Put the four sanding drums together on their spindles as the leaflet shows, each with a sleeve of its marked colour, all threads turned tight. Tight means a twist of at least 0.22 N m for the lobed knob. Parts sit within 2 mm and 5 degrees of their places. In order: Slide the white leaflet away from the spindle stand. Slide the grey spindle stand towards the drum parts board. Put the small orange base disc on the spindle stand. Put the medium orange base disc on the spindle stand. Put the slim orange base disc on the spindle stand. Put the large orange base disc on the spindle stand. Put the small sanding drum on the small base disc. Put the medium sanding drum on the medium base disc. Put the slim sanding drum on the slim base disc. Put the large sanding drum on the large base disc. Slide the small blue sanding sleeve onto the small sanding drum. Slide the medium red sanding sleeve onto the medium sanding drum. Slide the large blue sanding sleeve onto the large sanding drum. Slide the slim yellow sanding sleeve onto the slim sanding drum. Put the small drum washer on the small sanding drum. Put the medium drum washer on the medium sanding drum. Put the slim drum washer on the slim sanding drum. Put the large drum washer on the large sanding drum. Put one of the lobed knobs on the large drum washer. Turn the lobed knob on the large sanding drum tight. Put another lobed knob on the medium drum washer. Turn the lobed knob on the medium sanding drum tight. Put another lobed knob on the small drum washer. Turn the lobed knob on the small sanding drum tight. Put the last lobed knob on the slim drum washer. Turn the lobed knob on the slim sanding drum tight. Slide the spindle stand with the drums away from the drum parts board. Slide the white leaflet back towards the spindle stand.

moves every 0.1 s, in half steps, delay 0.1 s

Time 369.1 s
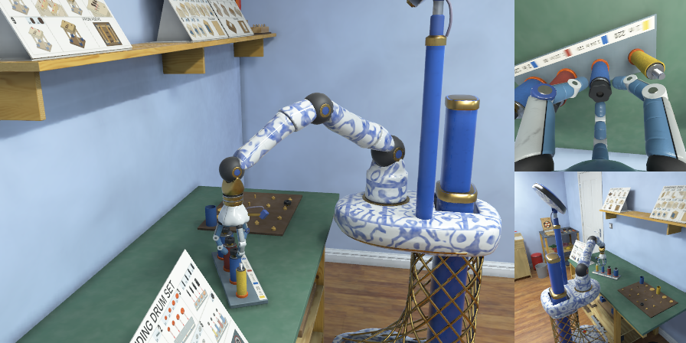C516 R482665600501600501445501416041t500472646i525514646m475514647e545564635

R500500500500382500500
R502498500500382500500
R502498500500382500500
R500500500500382500500e490504519
R498500500500384500500
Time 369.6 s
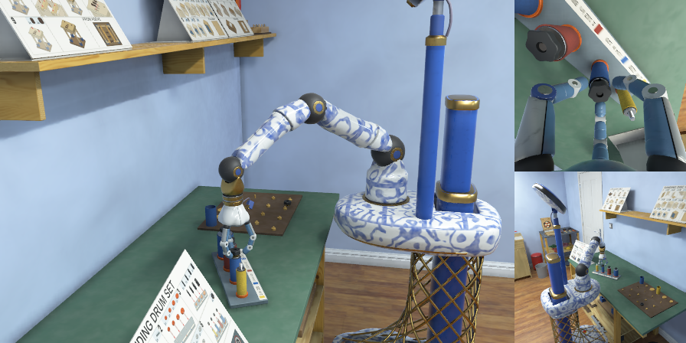C516 R482665600501600501558500419041t500472646i525514646m475514647e541565642

R500500500500388500500t500502501i498499501m503498500
R500500502500406500500t500507501i493497501m508495500
R500500502500432500500t500506500i495497500m505497500
R500498500500464500500t500508497i490494496m510494496
R500498500500492500500t500517492i479488488m521488488
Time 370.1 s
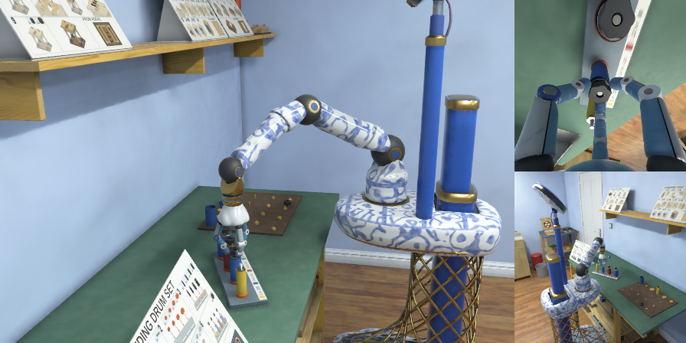C516 R482665600501600501600499496030t500477647i520512647m480511647e538567646

R500498500498522500500t500523488i473485482m529484481
R500498500498548500500t500517492i479488488m523487487
R500498500500578500500i479489488
R500498500500602500500
R502498500500612500500t500519490i476487485m524484484
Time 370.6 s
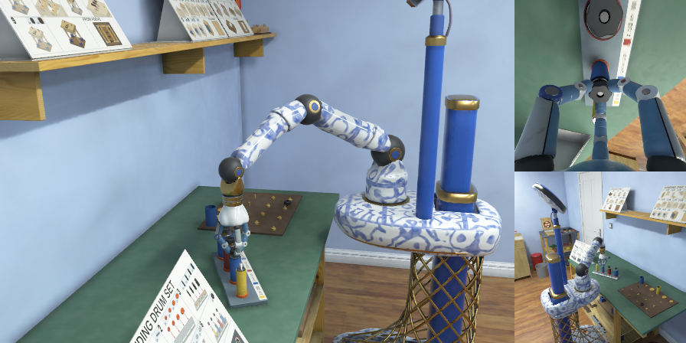C516 R482665600501600500595499468023t500480645i517509645m483511646e539566645

R500498500500614500500t500521489i473486483m527483481
R500498500500614500500t500524487i470484480m530481478
R500498500500612500500
R500498500500612500500
R500498500500614500500i471485480
